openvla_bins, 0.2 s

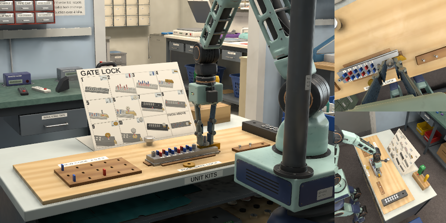R 125 87 1593, 1 97 22, 90 -10 42, 25. Base. Camera 1395, 0 -97 -23

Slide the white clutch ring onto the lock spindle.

128 128 128 128 128 128 70 128 128 128
